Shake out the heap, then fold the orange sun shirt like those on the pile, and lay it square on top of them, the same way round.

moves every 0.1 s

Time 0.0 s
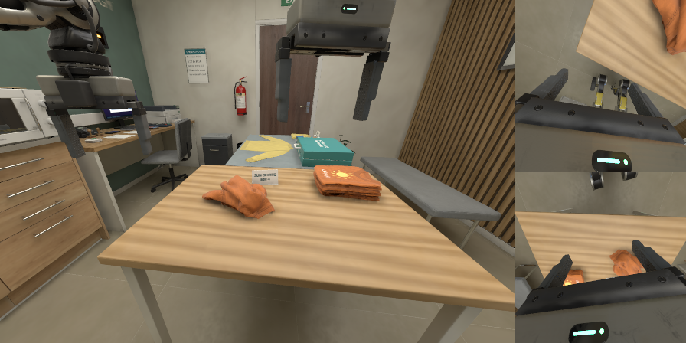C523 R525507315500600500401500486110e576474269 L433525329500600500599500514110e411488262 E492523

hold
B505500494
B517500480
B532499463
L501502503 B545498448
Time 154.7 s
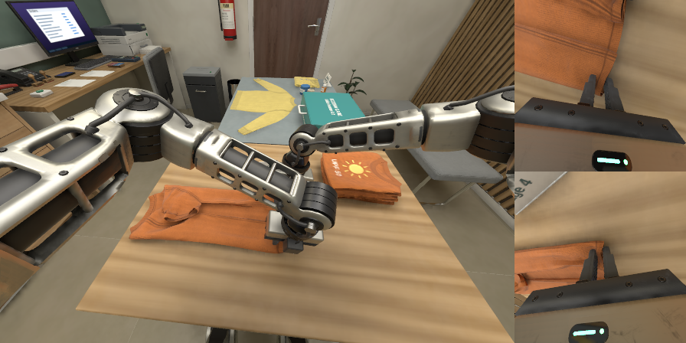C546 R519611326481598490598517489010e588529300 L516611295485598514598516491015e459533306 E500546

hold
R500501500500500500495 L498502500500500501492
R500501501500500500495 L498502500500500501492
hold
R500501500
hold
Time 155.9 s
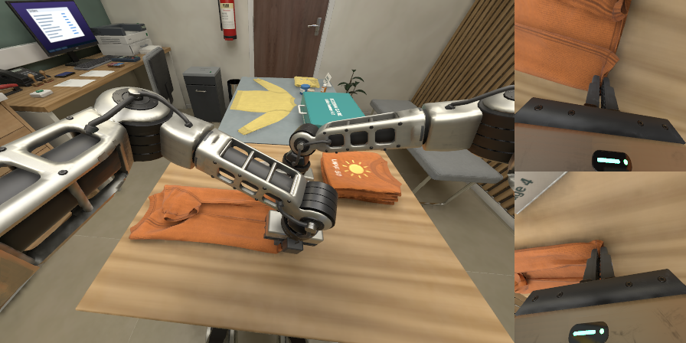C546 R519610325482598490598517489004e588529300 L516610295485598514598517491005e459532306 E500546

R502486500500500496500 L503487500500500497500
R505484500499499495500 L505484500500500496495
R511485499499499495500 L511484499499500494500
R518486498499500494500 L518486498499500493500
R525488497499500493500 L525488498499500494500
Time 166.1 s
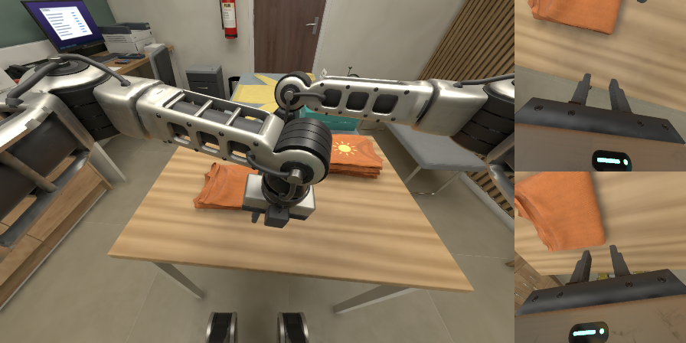C546 R509584327482598490598517490035e584528305 L506585296484598514598517491035e445524310 E500546

L500500500 B449500500
B459500500
B473500500
B488500499
B500500495
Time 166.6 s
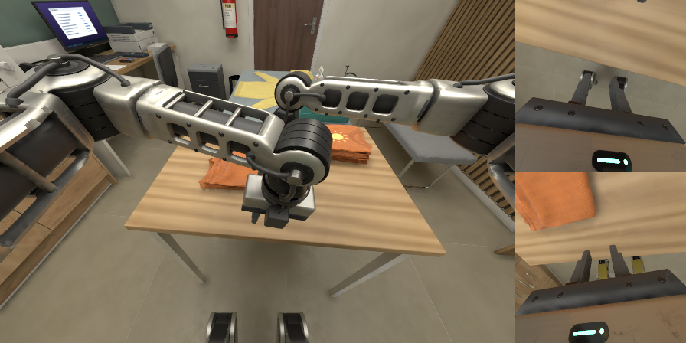C546 R509584327482598490598517490035e584528302 L506585296484598514598517491035e445524307 E500546

B506500486
B508500474
R501500500500501501500 B509500463
L501500500 B511499453
B513499444
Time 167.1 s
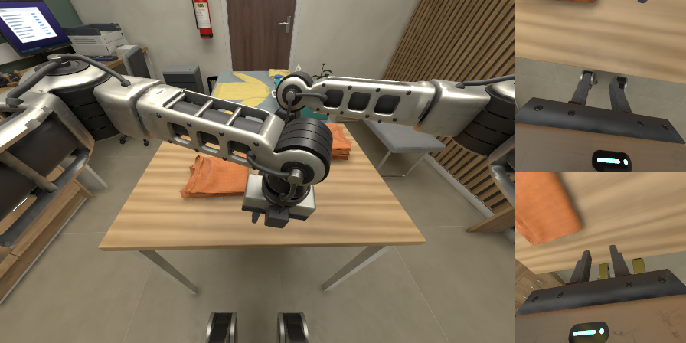C546 R509584327481598490598518489035e583528302 L506585296484598514598517491035e443524305 E500546

B515499436
B517499430
R501500500 B519499426
R501500500 L501500500 B520499422
B520498420
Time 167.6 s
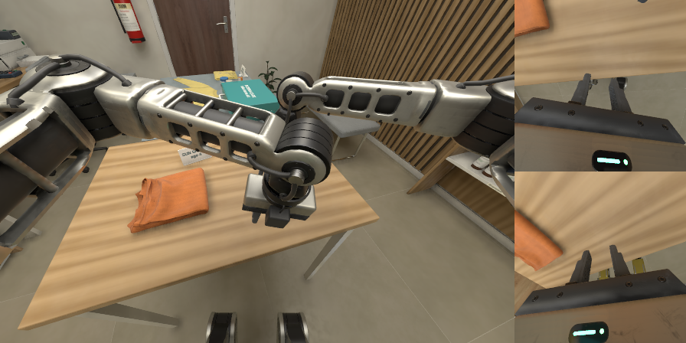C546 R509585327481598490598518489035e585528301 L506585296484598514598517491035e446524307 E500546

B520498420
B519498422
B518499425
B517499429
B516499435
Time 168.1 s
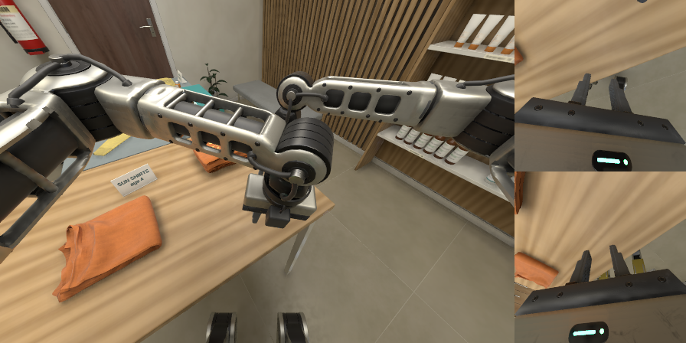C546 R509584326481598490598518489035e583528302 L506585296484598514598517491035e443524305 E500546

B514499443
B512500453
L499500500 B510500462
R499500500 B507500473
R499500500 B504500484
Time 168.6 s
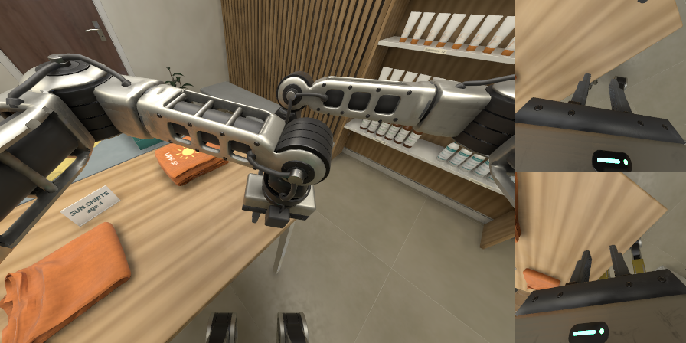C546 R509585327481598490598518489035e584528301 L506585296484598514598518491035e445524306 E500546

L499500499 B502500497
B504500513
R499500500 B508500533
R498501501500499500500 L499500501 B513500548
B515501555
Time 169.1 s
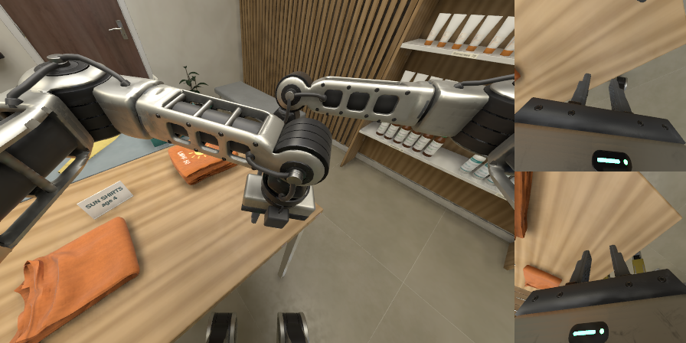C546 R508585327481598490598518489035e586528298 L505585296484598514598517491035e447524307 E500546

R499500500 B515501552
B511501541
B506500522
R502500499
B500500500
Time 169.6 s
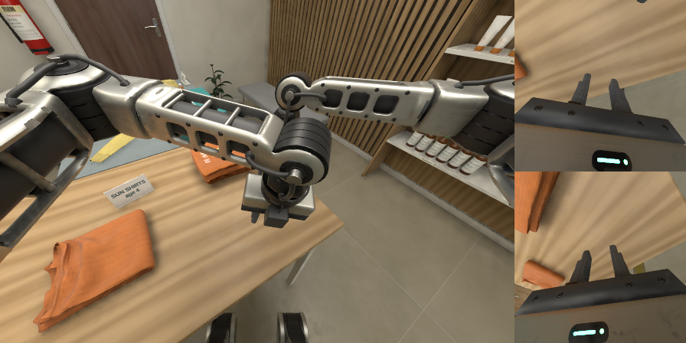C546 R509585326481598490598518489035e584528301 L506585296484598514598517491035e445524307 E500546

R501500500 L501500500 B500500502
B501500504
B502500506
B502500508
B502500510
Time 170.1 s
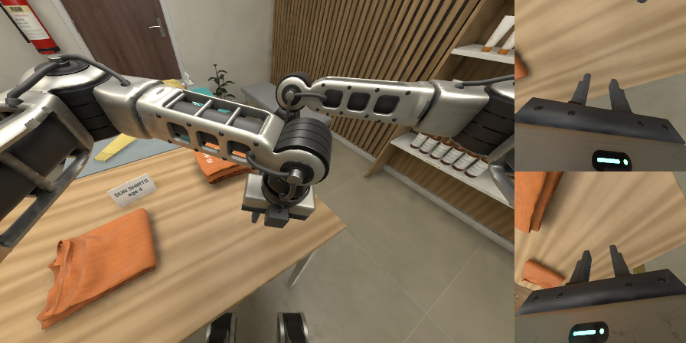C546 R509585326481598490598518489035e585528301 L506585296484598514598517491035e445524307 E500546

B503500511
B504500512
B504500513
B503500514
B504500515
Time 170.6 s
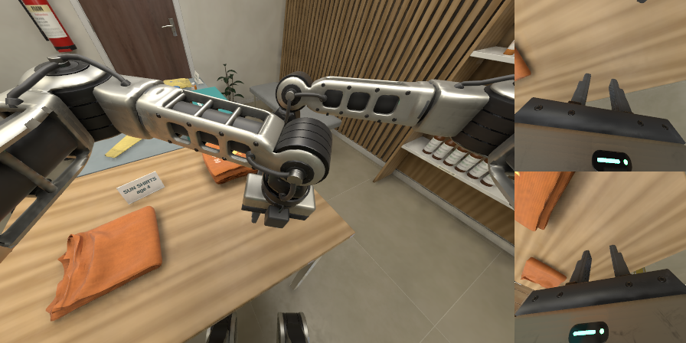C546 R509584326481598490598518489035e585528300 L506585296484598514598517491035e446524307 E500546

B504500515
B505500516
B504500517
B505500518
B505500518
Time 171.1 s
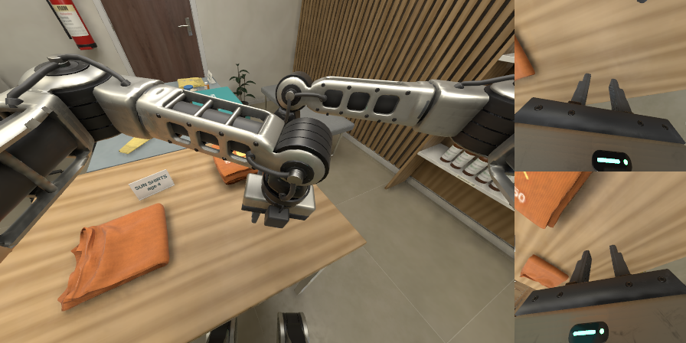C546 R509584327481598490598518489035e585528300 L506585296484598514598517491035e446524307 E500546

B505500518
B504500518
B504500517
B505500517
B505500517
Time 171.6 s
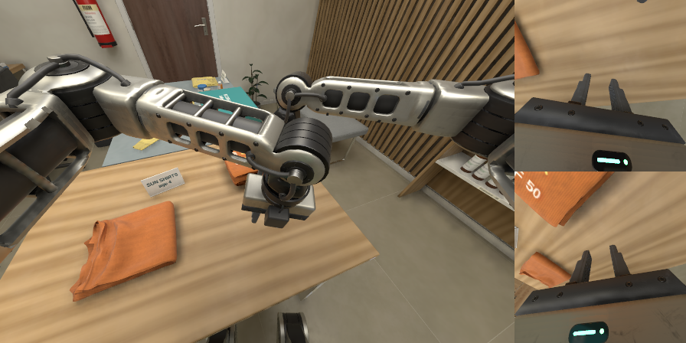C546 R509584326481598490598518489035e585528300 L506585296484598514598517491035e446524307 E500546

B505500517
B504500516
B504500515
B504500514
B504500514
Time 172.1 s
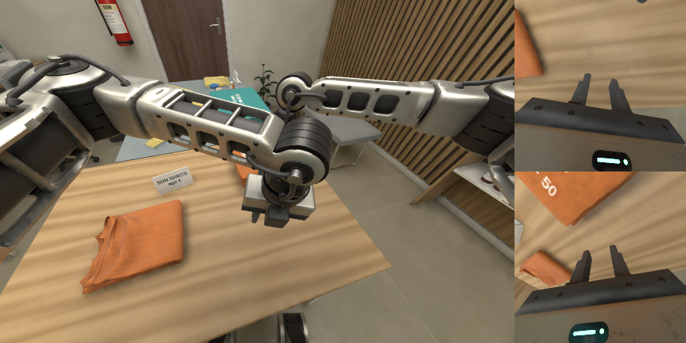C546 R509585326481598490598518489035e585528300 L506585296484598514598517491035e446524307 E500546

B503500513
B503500511
B503500509
B502500508
B502500507
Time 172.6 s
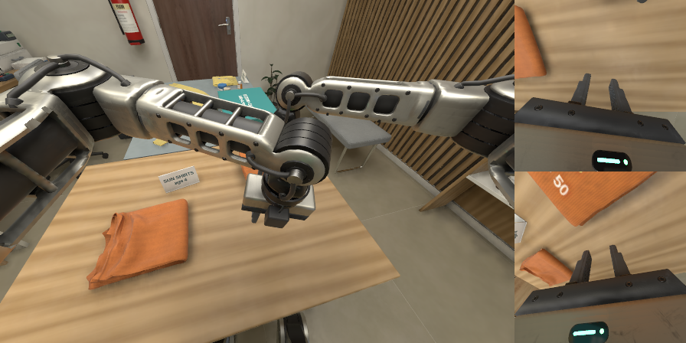C546 R509585326481598490598518489035e585528301 L506585296484598514598517491035e445524307 E500546

B501500506
B501500504
hold
hold
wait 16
B500500502
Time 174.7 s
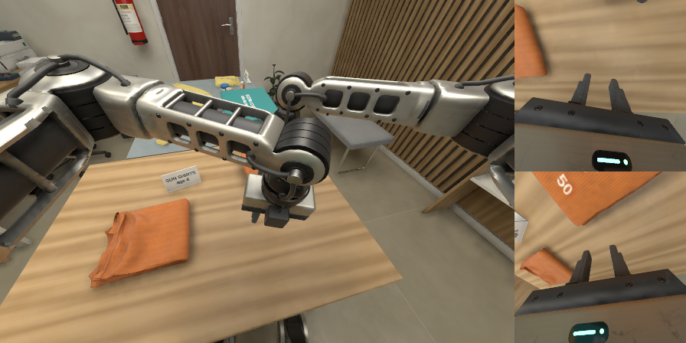C546 R509585326481598490598518489035e585528301 L506585296484598514598517491035e445524307 E500546

B500500511
B500500526
R499500500 L499500500 B500500543
B500500556
R499500500 B500500564
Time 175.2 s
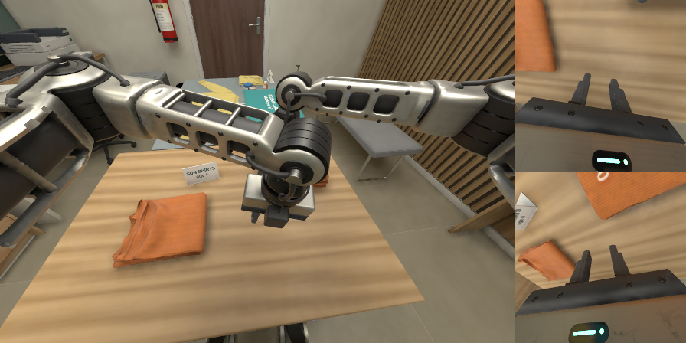C546 R509585326481598490598518489035e586528299 L506585296484598514598517491035e447524308 E500546

R499500500 B500500567
B500500564
B500500555
L500500500 B500500541
R501500500 B500500524
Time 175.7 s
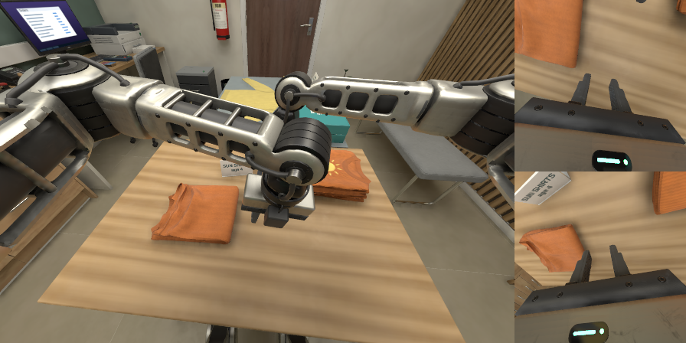C546 R508585326481598490598518489035e585528300 L506585296484598514598517491035e446524307 E500546

L501500500
R502500500
hold
hold
hold
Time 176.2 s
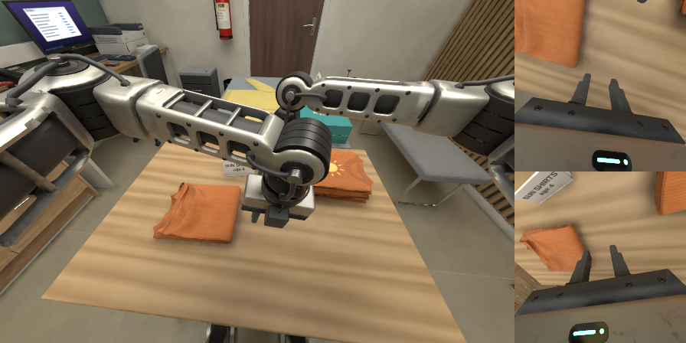C546 R509585327481598490598518489035e585528301 L506585296484598514598517491035e445524307 E500546

R494501501500500500518 L494501501500500500517
R488502502 L487502502
R480505504 L480505503
R476507506500501500500 L475507504
R474510506 L473510505500501500500
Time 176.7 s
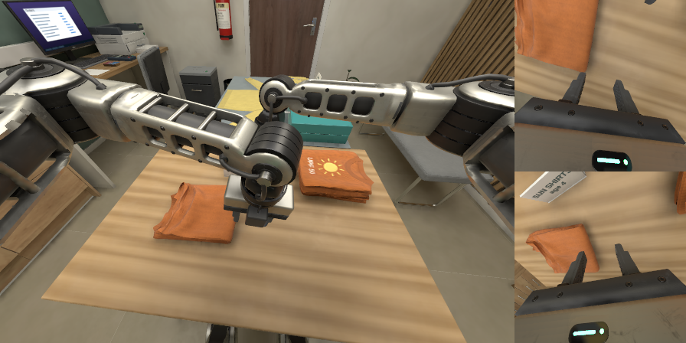C546 R500587328481598490598518489053e577529304 L496587297484598514598517491052e437525306 E500546

R474512505 L473512505
R476515504 L476514504
R480516504500501500500 L480515503
R485517503 L485517502
R489518502 L488518502
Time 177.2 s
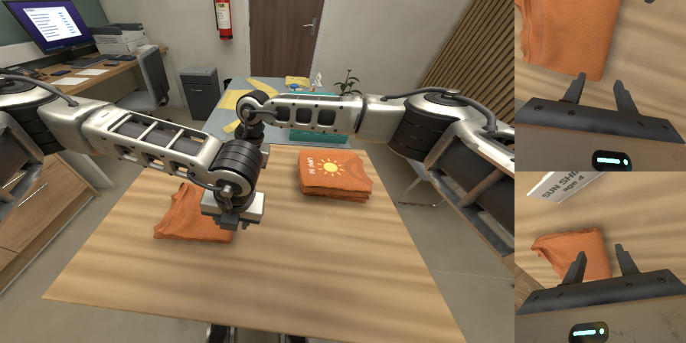C546 R489595330481598490598517488053e565534306 L486595299484598514598517490052e425529304 E500546

R491521501 L491521501500501500500
R493523501 L493523501
R495525501 L495525500
R497525501 L496524501
R498520500 L498520500
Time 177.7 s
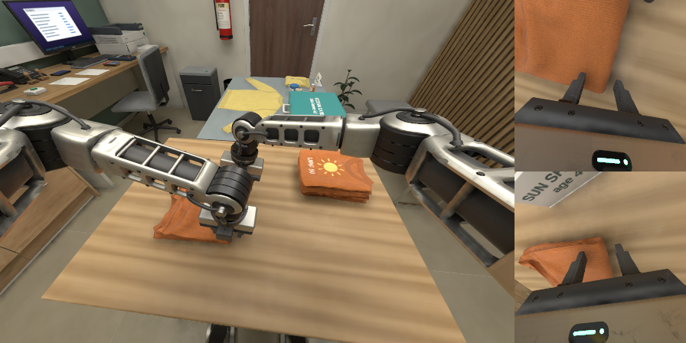C546 R486608331481598490598517488053e561540305 L482608300484598514598517489052e422535303 E500546

R499514500 L499515500
R500508500 L500508500
hold
hold
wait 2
R499501500500500500497 L499501500500500500497
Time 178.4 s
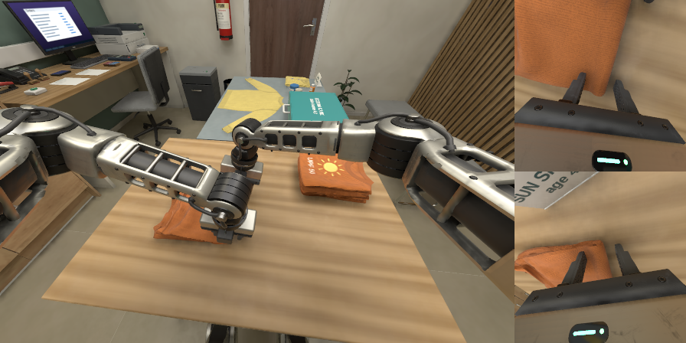C546 R486610331481598490598518488053e560542305 L482610300485598514598517489051e422537303 E500546

hold
R498501500500500500497 L498501500500500501497
R497501500 L497501500
R497501501500500500497 L496501500500499500497
R496501501 L495502501
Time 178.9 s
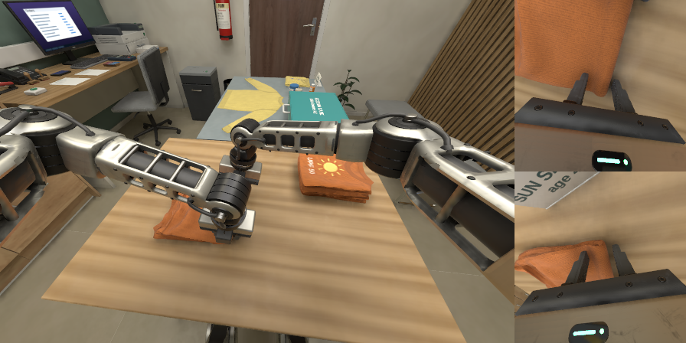C546 R485611331481598490598517488044e559542305 L481610300484598514598517490043e421537303 E500546

R496501500500500500497 L496501501500500500497
R496501500 L496501501
R497501501500500500497 L496501500500500500497
R496501501 L496502500
R496501501500500500497 L496502501500500500497
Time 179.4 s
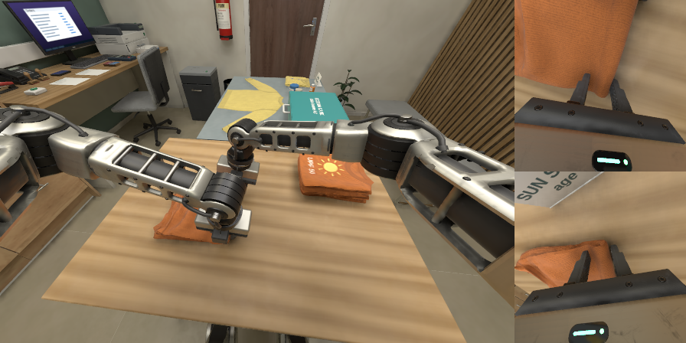C546 R483611331481598490598517488038e557543305 L480611300485598514598517490037e419537302 E500546

R496501500 L496502501
R497501500500500500497 L496502501500500500497
R497501501
R499501501499500500497 L498502500500500500497
hold
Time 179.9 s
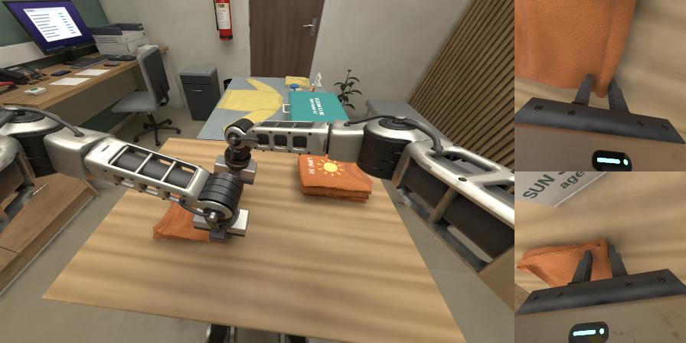C546 R482611332481598490598518488030e555543305 L478611300484598515598517490028e418537302 E500546

R500502500500500500497 L499502500499500500497
hold
R501501500500500499497 L500502500500500500497
R501501500
R501502500500500499497 L501502500500500499497
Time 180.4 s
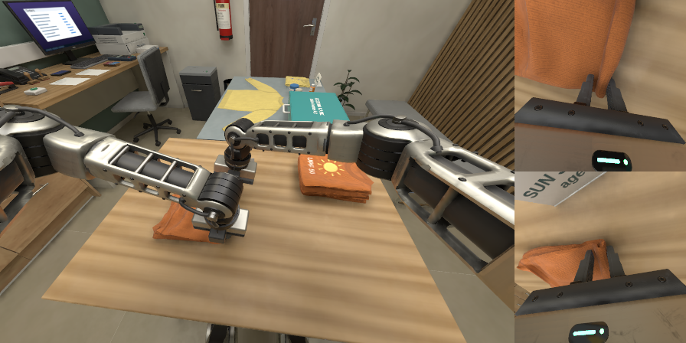C546 R482611331481598490598518488025e555543305 L478611300484598514598518490024e418537302 E500546

hold
R501502500500500500497 L500502500500500500497
R501502500500500500490 L500502500500500500490
R501502500500500500490 L500502500499500499490
R500502500500500499493 L500503500499500499492
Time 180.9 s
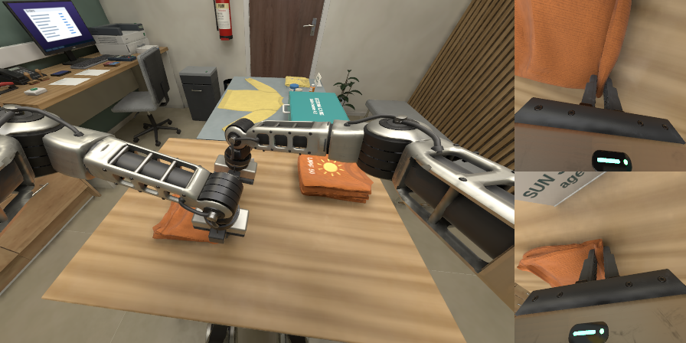C546 R482611331481598490598518488013e556543305 L478610300484598514598518490014e418537302 E500546

R500502500500500499493 L500503501500500500493
R500503500500500500495 L501503501500500500495
L501503500500500499495
R501504500 L501503500500500499495
R501504500499500499500
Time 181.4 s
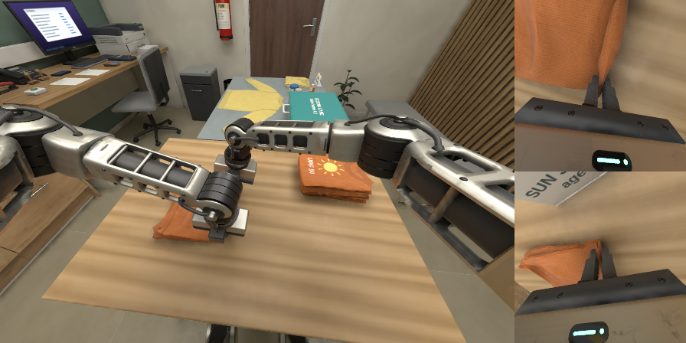C546 R481610332481598490598518488008e556543305 L478610300484598515598518490009e418537302 E500546

hold
R500503500 L500503500
R500499500 L500499500
R499493500 L499493500
R498485500 L498485500
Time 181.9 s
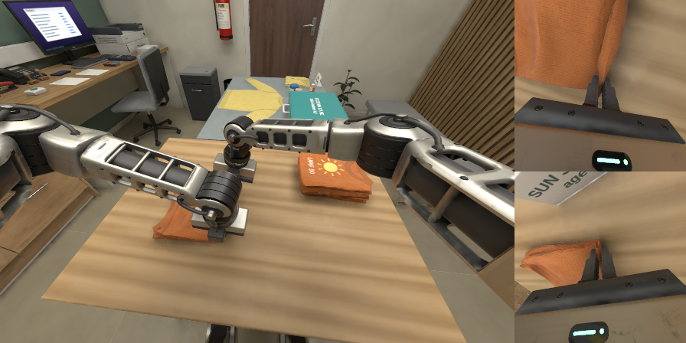C546 R481609331482598490598517488008e555542305 L478609300484598514598517490008e417536301 E500546

R497478500 L497477501
R495473501 L495473501
R494471501500500499500 L494472501500500499500
R492471501500500498500 L492472501499500498500
R491471501500500498500 L492471500
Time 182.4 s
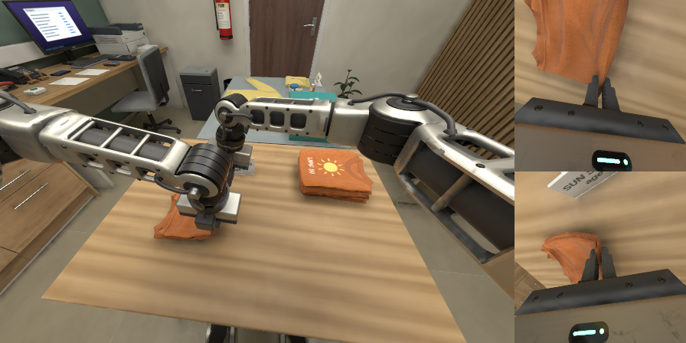C546 R478595332483598490598516488008e553535306 L475595300486598514598515490008e412528299 E500546

R492472501500500498500 L492471501500500498500
R494472501500500498500 L493472501500501498500
R496471500499500497500 L496472501500500498500
R499470500499500497500 L499471500499500497500
R502469500500500497500 L502469500499500497500
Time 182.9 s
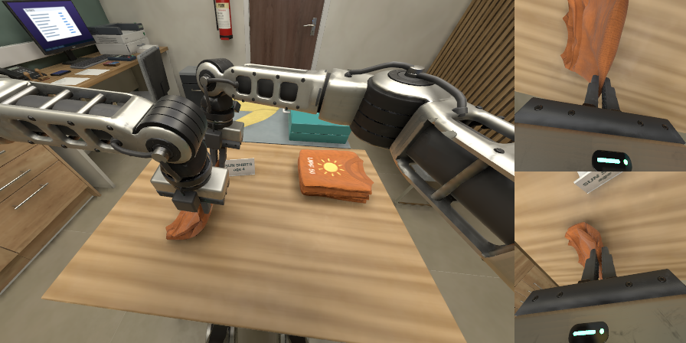C546 R476579332488599489599511488008e547526306 L472580301491599513599511489008e405520294 E500546

R503469500500500496500 L503468500500500497500e496482494
R503470500499499496500 L504469499500500496500e497483494
R504471500499499496500 L504471499499501496500e497485494
R506474499500500496500 L505475500499501496500e498490496
R508477500500500495500 L508478500500500495500
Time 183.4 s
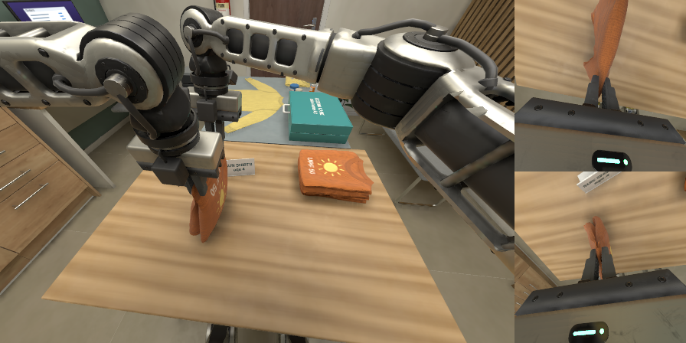C546 R478564332495599488599504488008e544517304 L474564301498599512599504488008e404513292 E500546

R513479501500500494500 L513479501500500494500
R518481501500500493500 L518480502500500494500
R524482503500499493500 L524482502500501493500
R528483504500499493500 L528483503501501493500
R531484504500500493500e513482497 L531484504501500493500
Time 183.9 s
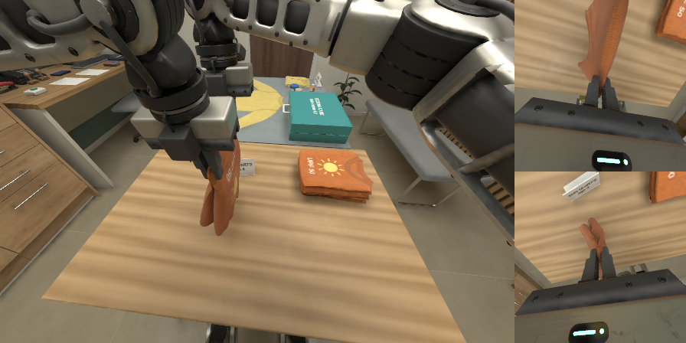C546 R488553333506599488599492489008e546510303 L485553301509599513599492488008e408509294 E500546

R533486504500500493500e516477494 L533486505500500493500
R534488505501500493500e515479495 L534488505500501492500
R533491506500499493500e514482494 L533490506500501492500
R531493506500499493500e511484494 L531493507501500493500
R529495507501500494500e510486495 L529496507501500493500
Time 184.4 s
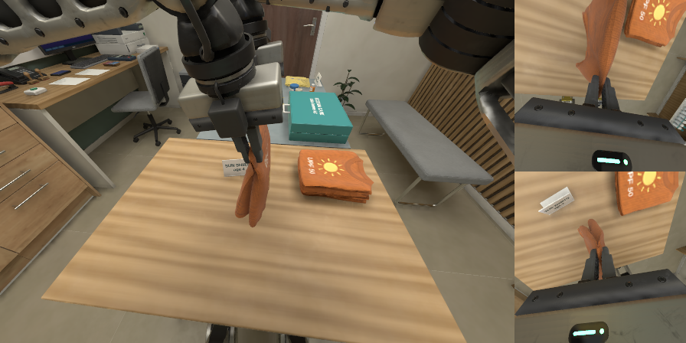C546 R506547335519598489597480490008e554500300 L502547304522597513597480487008e419507298 E500546

R528496508501500494500e510489495 L528497508501500493500
R528497509501499494500e509491496 L528497509501500493500
R528497511501499495500 L528497510502501494500
R528497512501500495500 L528497511502501494500
R528497513501500495500e506494496 L528497513501500494500
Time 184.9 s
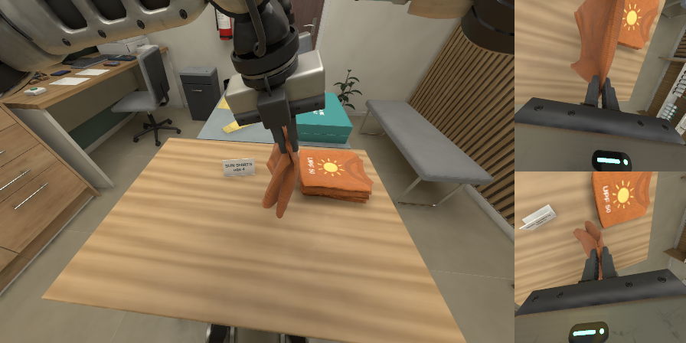C546 R521545341528596491595471490008e560496298 L517545309533593515594469486008e428508302 E500546

R528498513501500494500e504492495 L528497513501500493500
R528497513501500494500 L528498513502500493500
R529498514501499495500 L528498514502500493500
R529498514501499495500 L529498514501501493500
R529499514501500495500 L529498514501501493500
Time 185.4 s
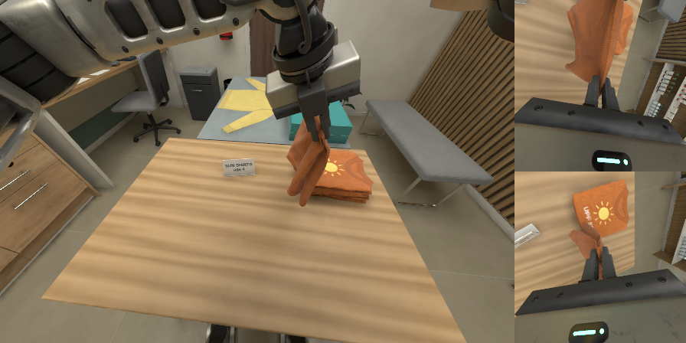C546 R536544348537593492592462490008e563494297 L533544317544589516590459485008e438511304 E500546

R528499514501500495500 L528498513502500494500
R529499513501499494500 L528498513502500494500
R529499512501499494500 L529498512501500493500
R529499512501500495500 L529498511501500493500
R529499511501500495500 L529499510501500493500
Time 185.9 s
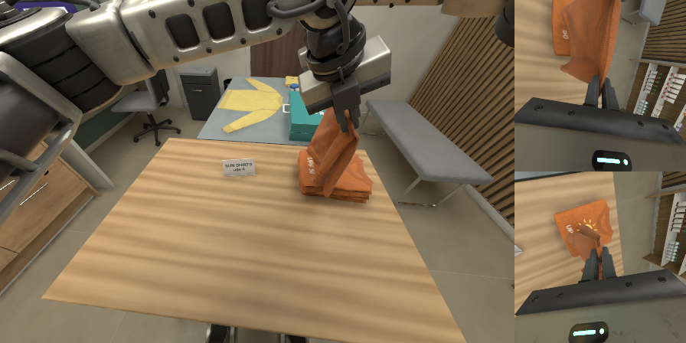C546 R552543355546589494588454490008e567496297 L548543323553583518584449484008e449513305 E500546

R529499509502499495500 L529499509501501494500
R529500509502499495500 L529499509501501494500
R529500509501500495500 L529500509501500493500
R529501509500500495500 L529501509501500493500
R529502509501500495500 L529501508501500494500
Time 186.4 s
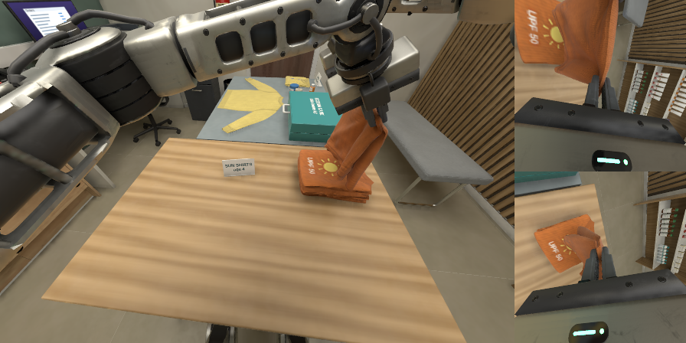C546 R566543359552585496584447490008e571497297 L562543328562577518579441483008e460517305 E500546

R530502508501499495500 L530501508501501494500
R529501508501499495500 L529501507500501494500
R527501507501500495500 L527501507500500494500
R525502506501500496500 L525501506501500494500
R520501505501499497500 L520501504501500495500
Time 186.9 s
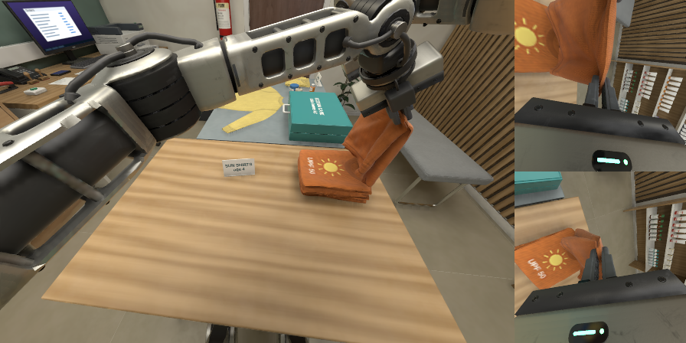C546 R582544363560580497579440489008e575499297 L579544332570569518571433481008e473521301 E500546

R514501503501500497500 L514500503500500497500
R507500502 L507500502500500498500
hold
hold
hold
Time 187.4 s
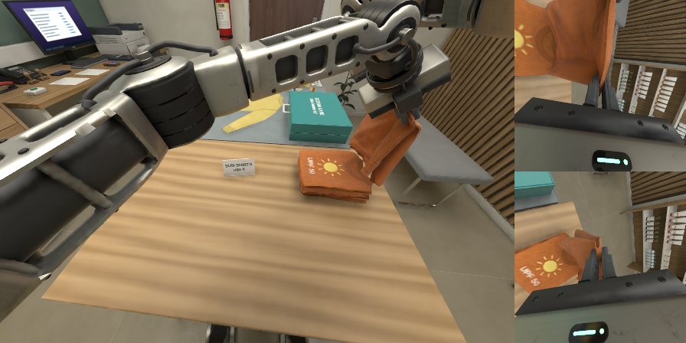C546 R586544364562578498578438489008e576499297 L583545333572567518569430481008e476522300 E500546

hold
hold
hold
hold
hold
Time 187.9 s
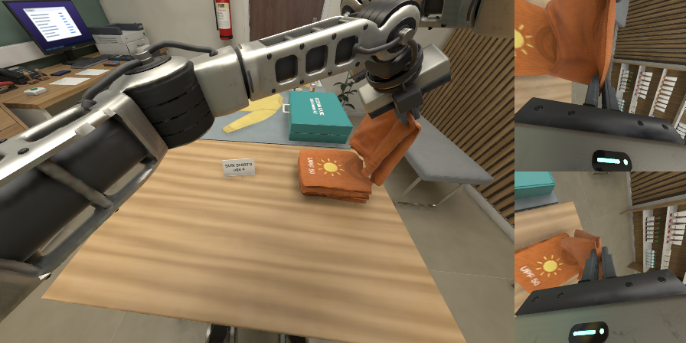C546 R586545364562578498578438489008e576499297 L583545333572567518569430481008e476522300 E500546

hold
hold
hold
hold
hold
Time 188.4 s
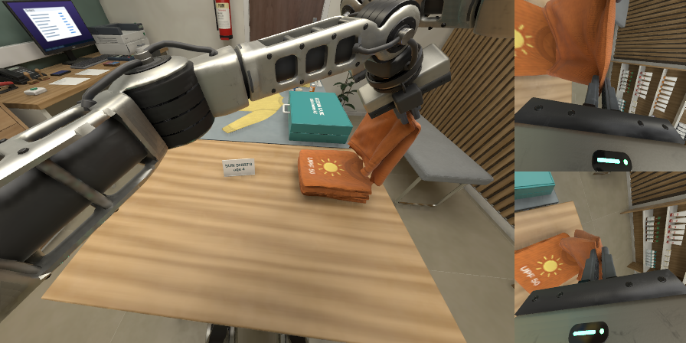C546 R586544364562578498578438489008e576499297 L583545333572567518569431481008e476522300 E500546

hold
hold
hold
hold
hold
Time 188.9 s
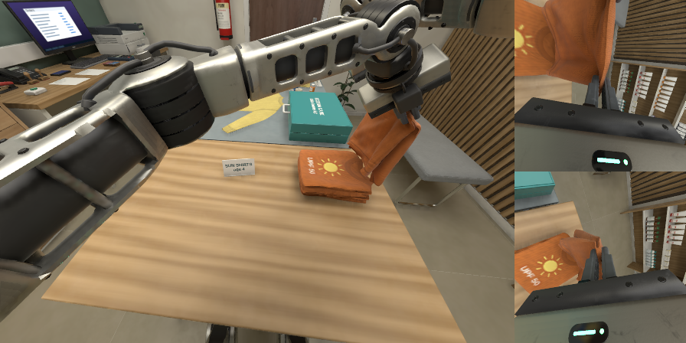C546 R586544364562578498578438489008e576499297 L583545333572567518569431481008e476522300 E500546

hold
hold
R504502499 L503501499500501498500
R508505499 L506504499500501496500
R512508499500500499500 L509508499500501494500
R514510499499500498500 L510510499500501492500
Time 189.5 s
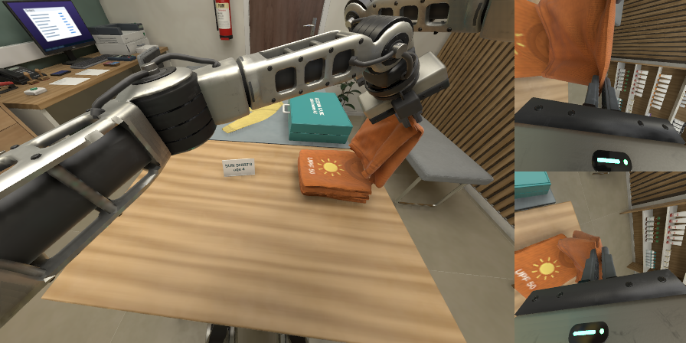C546 R590547364563578498577438489008e578500297 L585547332576562517565426480008e476525300 E500546

R513512499 L509512499499501490500
R510514499500500498500 L506514499499501490500
R505517499 L502517499499501493500
R499519500 L499519500500501496500
R495517501500500499500 L495517501
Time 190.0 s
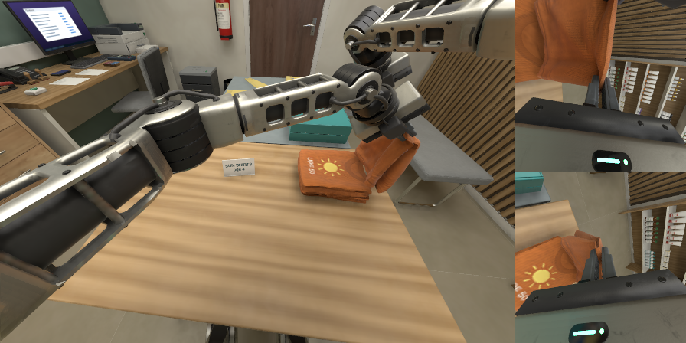C546 R593556363564577497576436489008e581503297 L587556332584552515555419480008e473534302 E500546

R492514501 L492514501500500500500
R488510501500499499500 L488509501500499503500
R484507502500499498500 L485506501500499505500
R481504502500500498500 L482503502500500505500
R478503503 L481503502500500505500
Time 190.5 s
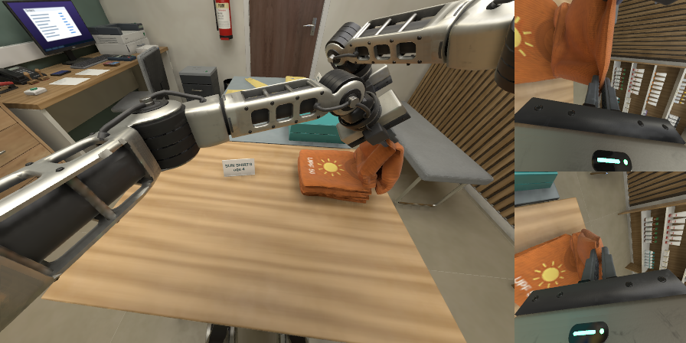C546 R585560364566575497574434490008e577506300 L580560333580558516560422481008e468535304 E500546

R479504503 L481504502501499505500
R480505502500500501500 L482505502501499505500
R480506502501500503500 L482506502500500504500
R480507502501500504500 L482507502500500504500
R482507502500500504500 L483507502500499504500
